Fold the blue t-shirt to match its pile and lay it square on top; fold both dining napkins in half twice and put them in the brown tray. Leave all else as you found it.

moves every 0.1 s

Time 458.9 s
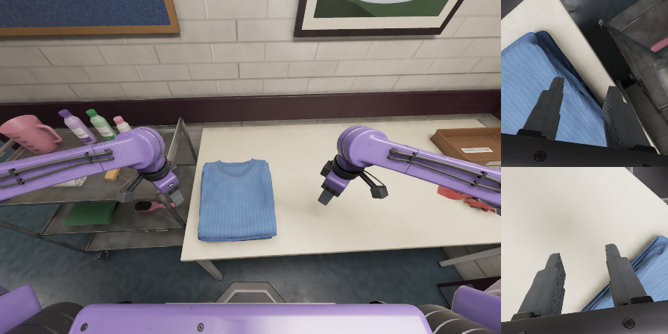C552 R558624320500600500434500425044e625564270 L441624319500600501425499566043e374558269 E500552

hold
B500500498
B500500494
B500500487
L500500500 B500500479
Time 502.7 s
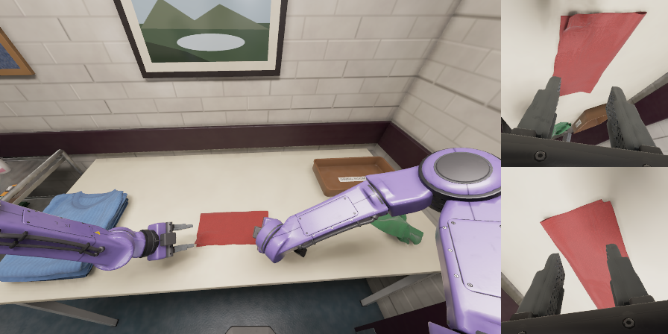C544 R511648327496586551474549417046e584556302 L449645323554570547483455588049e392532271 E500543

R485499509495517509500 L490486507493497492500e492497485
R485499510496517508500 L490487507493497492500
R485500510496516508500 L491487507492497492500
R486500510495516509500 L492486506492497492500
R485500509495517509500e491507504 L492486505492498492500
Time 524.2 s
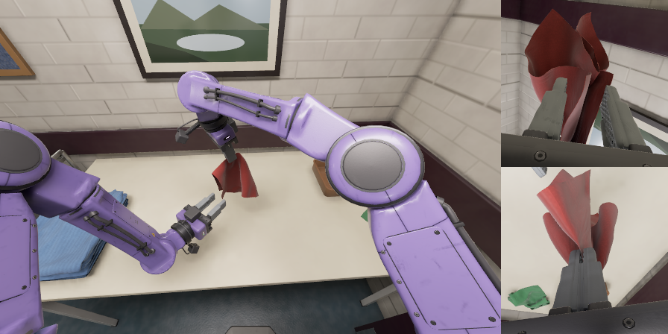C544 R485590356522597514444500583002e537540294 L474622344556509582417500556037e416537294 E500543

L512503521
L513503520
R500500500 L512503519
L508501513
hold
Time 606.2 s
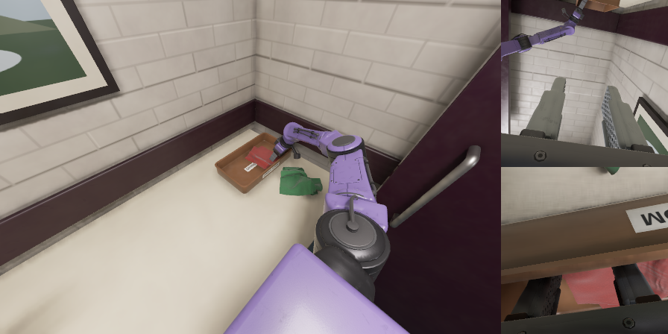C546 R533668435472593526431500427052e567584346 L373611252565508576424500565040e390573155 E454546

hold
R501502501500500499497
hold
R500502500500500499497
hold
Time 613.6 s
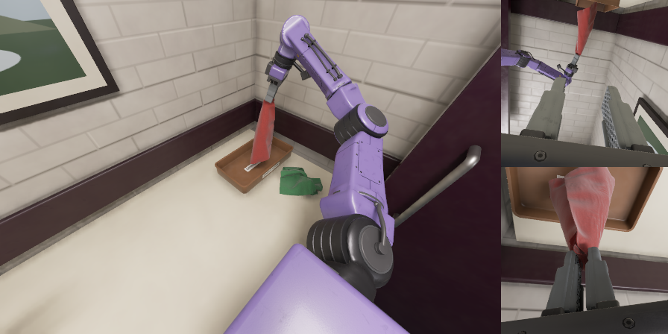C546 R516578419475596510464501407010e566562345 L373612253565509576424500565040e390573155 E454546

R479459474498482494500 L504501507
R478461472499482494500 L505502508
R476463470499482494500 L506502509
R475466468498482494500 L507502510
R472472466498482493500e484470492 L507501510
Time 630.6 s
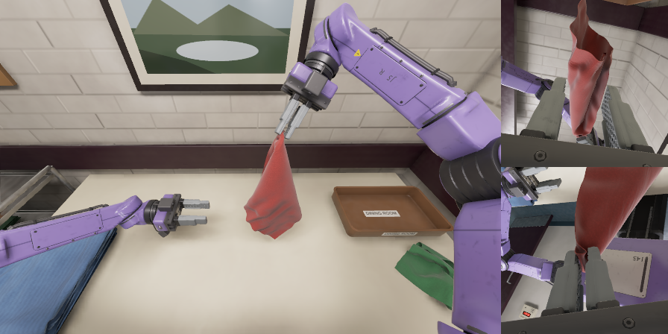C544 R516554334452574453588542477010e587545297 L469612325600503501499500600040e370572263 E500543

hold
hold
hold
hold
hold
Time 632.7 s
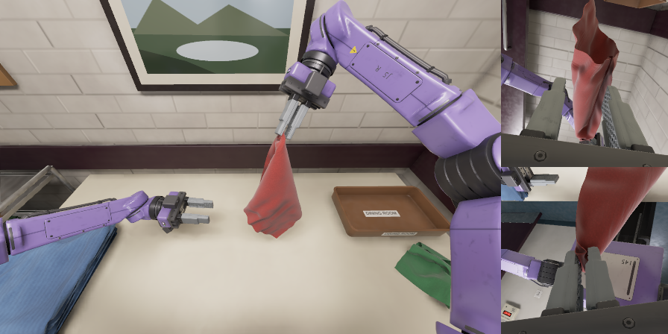C544 R516554334458577452590543491010e585545297 L471613325600504492508500600040e373570269 E500543

R502502499507486500500 L511503503501510501500
R501501498507486500500 L511502502500511500500
R501501498506486500500 L511502502500511500500
R501501498507487500500e493490497 L510503503500511500500
R502502498507487500500 L510502504501510501500
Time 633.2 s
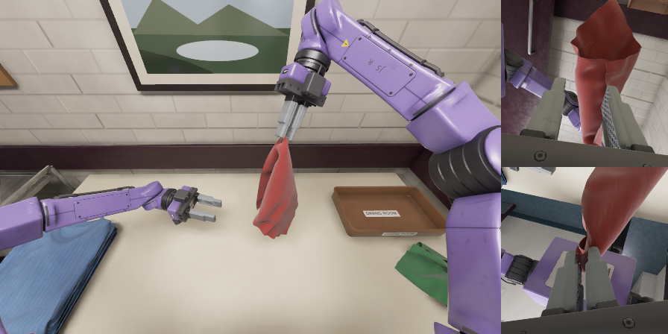C544 R517555333469582452589543515010e581542297 L476614327597504475525500597040e380569280 E500543

R502501498507487500500e494486494 L511502503501510501500
R502501498507486500500 L511502503500510501500
R502501498507486500500e493487494 L511503503500510500500
R502502498507486500500 L510503503500510500500
R502501499506487500500e495488494 L510503503500510501500
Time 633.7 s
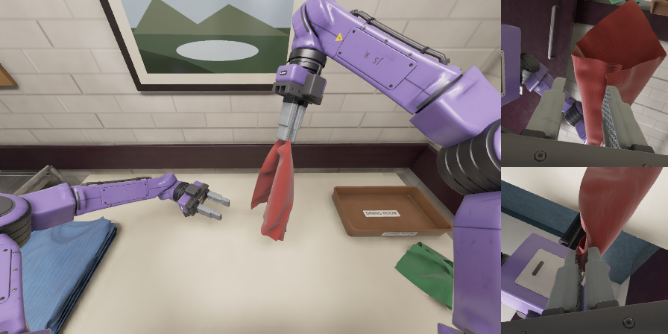C544 R518555332479587456583540539010e578537295 L481615328591505459541500591040e389570290 E500543

R501501499506487500500 L511502503500511501500
R501501498507487500500e496489493 L511502503500511501500
R502502498507486500500 L511503502500510500500
R502501498507487500500e498491493 L510502503501509500500
R501500499504491500500 L507502502500506500500
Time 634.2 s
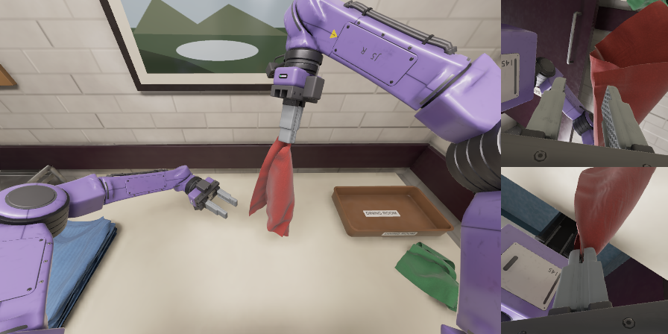C544 R518556331488592462572535560002e577533292 L486617330583506445555500584040e399572298 E500543

hold
hold
hold
hold
hold
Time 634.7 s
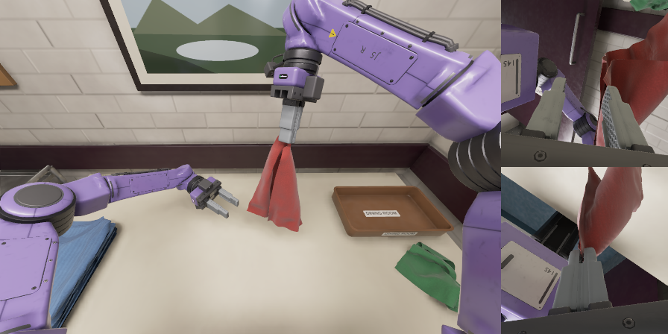C544 R518556331488592462571535561002e576532292 L486617330583506444556500583040e401573299 E500543

hold
hold
hold
hold
hold
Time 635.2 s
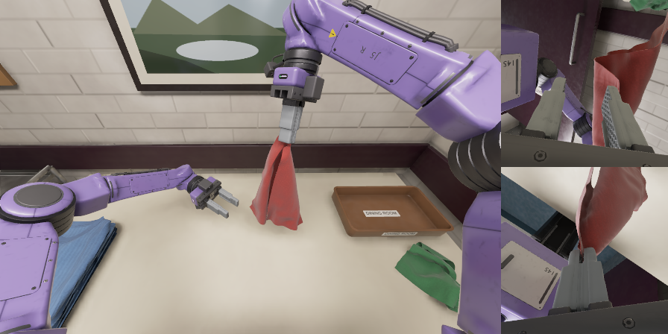C544 R518556331488592462571535561002e576532292 L486617330583506444556500583040e401573299 E500543

hold
hold
hold
hold
hold
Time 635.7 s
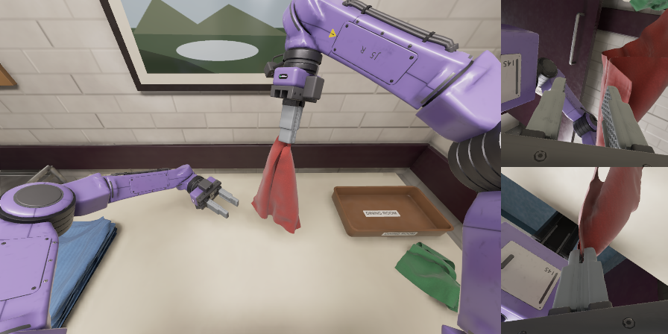C544 R518556331488592462571535561002e576532292 L486617330583506444556500583040e401573299 E500543

hold
hold
hold
hold
hold
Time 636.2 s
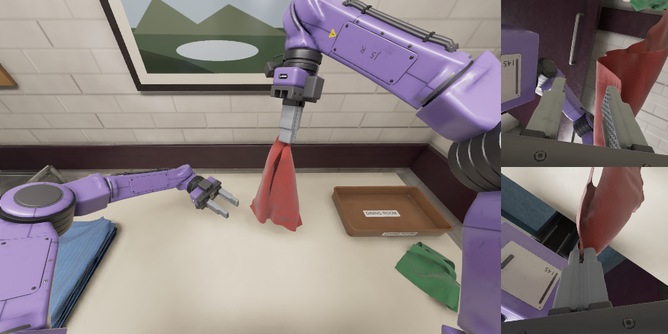C544 R518556331488592462571535561002e576532292 L486617330583506444556500583040e401573299 E500543

hold
hold
hold
hold
hold
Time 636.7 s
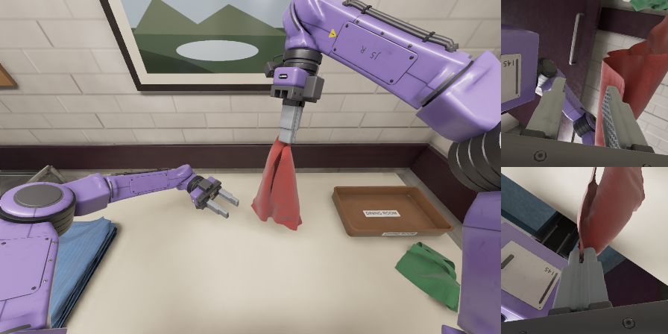C544 R518556331488592462571535561002e576532292 L486617330583506444556500583040e401573299 E500543

hold
hold
hold
hold
hold
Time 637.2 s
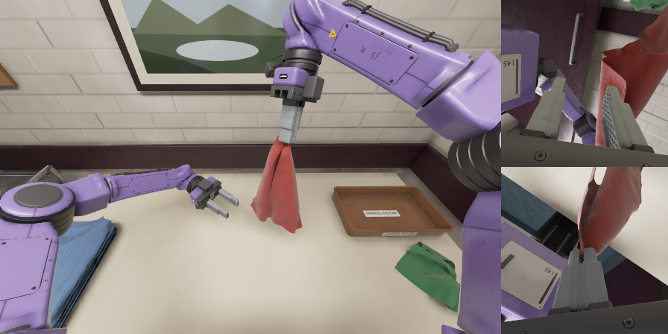C544 R518556331488592462571535561002e576532292 L486617330583506444556500583040e401573299 E500543

hold
hold
hold
hold
hold
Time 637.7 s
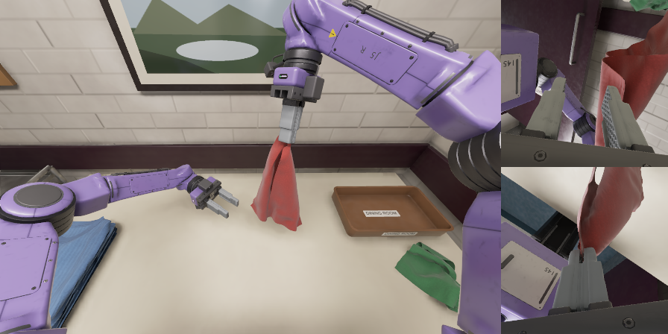C544 R518556331488592462571535561002e576532292 L486617330583506444556500583040e401573299 E500543

hold
hold
hold
hold
hold
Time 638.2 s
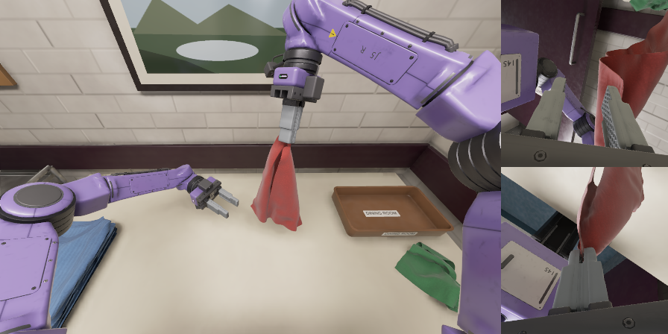C544 R518556331488592462571535561002e576532292 L486617330583506444556500583040e401573299 E500543

hold
hold
hold
hold
hold
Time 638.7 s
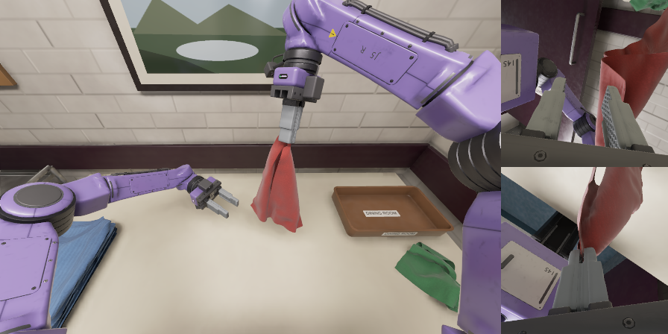C544 R518556331488592462571535561002e576532292 L486617330583506444556500583040e401573299 E500543

hold
hold
hold
hold
hold
hold
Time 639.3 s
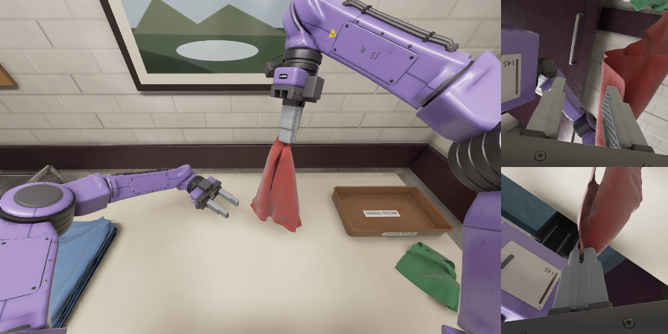C544 R518556331488592462571535561002e576532292 L486617330583506444556500583040e401573299 E500543

hold
hold
hold
hold
hold
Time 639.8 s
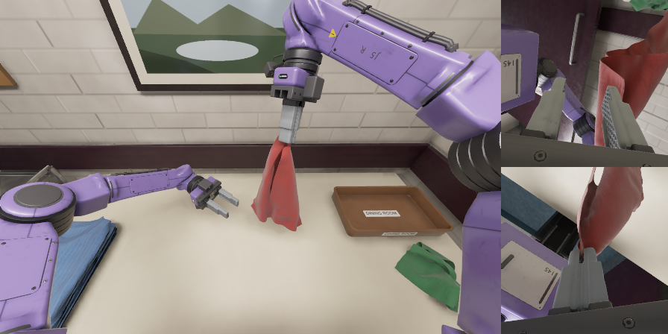C544 R518556331488592462571535561002e576532292 L486617330583506444556500583040e401573299 E500543

hold
hold
L504498508500503500496
L507497518500505500500
L511496524500507500500
L513497524500507500500
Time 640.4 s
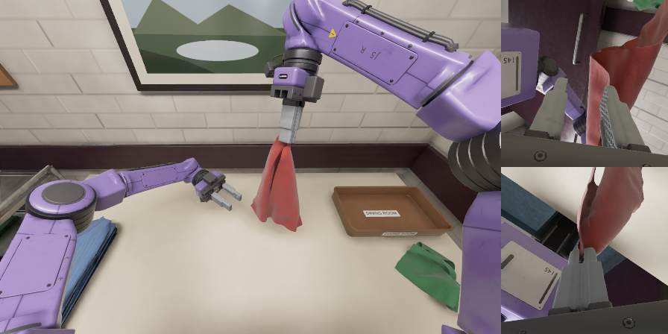C544 R518556331488592462571535561002e576532292 L489616336579506439561500579036e408575302 E500543

L517497520499509499500
L519498515499510499500
L521499505500508499500
L520500496
L517500487
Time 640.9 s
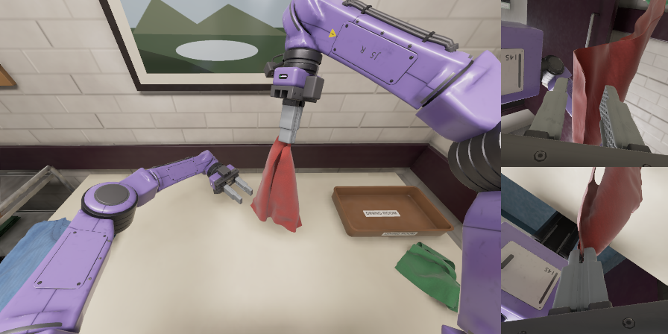C544 R518556331488592462571535561002e576532291 L496615340571505430570500572036e424582307 E500543

L513501483
L507501487
hold
hold
hold
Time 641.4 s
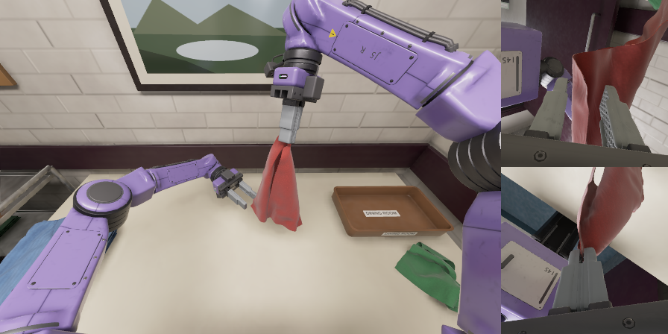C544 R518556331488592462571535561002e576532292 L500616336572505430570500572036e422580307 E500543

hold
hold
L505500496
L510500491
L513500488
L512500488
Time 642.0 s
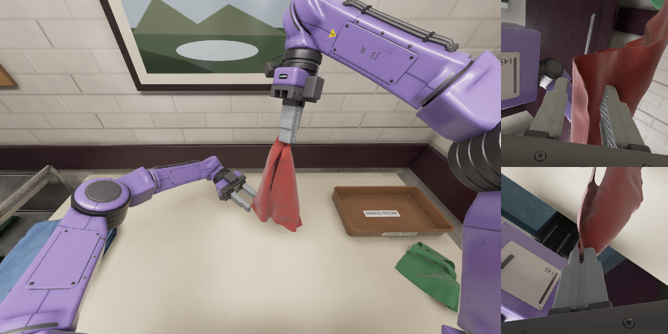C544 R518556331488592462571535561002e576532291 L503616333572505430570500572036e422579307 E500543

L508500492
L504500496
hold
hold
L500500499500500500464
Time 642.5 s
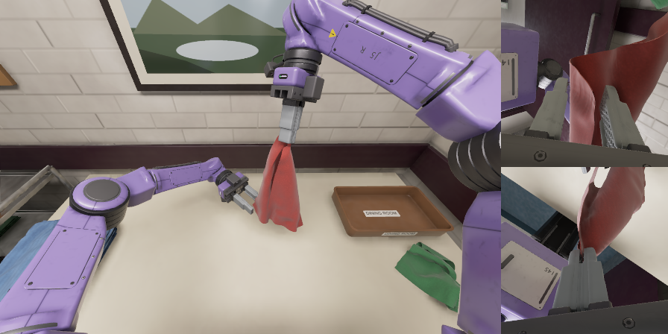C544 R518556331488592462571535561002e576532291 L505616331572505430570500572036e421578307 E500543

hold
hold
L500500500
hold
hold
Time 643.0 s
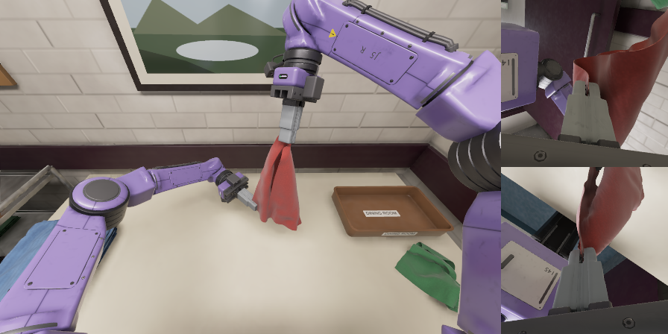C544 R518556331488592462571535561002e576532292 L505616331572505430570500572002e421578307 E500543

hold
hold
hold
hold
R501505499503501499500 L492497500503496505500
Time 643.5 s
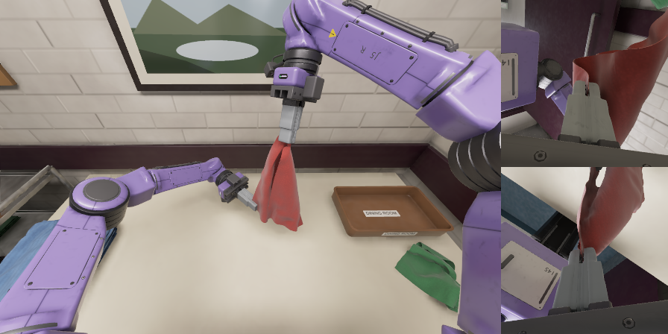C544 R518556331488592462571535561002e576532292 L505616331572505430570500572002e421578307 E500543

R502510498506501498500e513502498 L485494500506492510500
R502513498508501498500e515502497 L478491500509489513500
R501512497508501498500e514501496 L478490499510489513500
R501512498508501498500e514503497 L478490499510490513500
R502513498508501498500 L479489500510490514500
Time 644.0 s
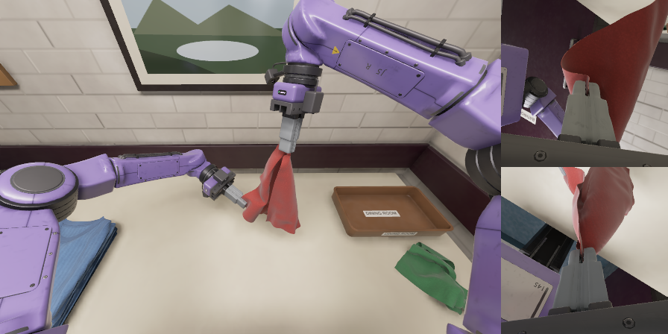C544 R519562331491596474573524564002e583533291 L496612331579529446556502583002e408562301 E500543

R503513499507501498500 L479490500510489514500e477461476
R502513498507501498500 L479489500510489514500e480462474
R501512498507501500500 L478489499508490515500
R501512497507501502500 L478488499507491516500
R502513498506501504500 L478488499506491517500
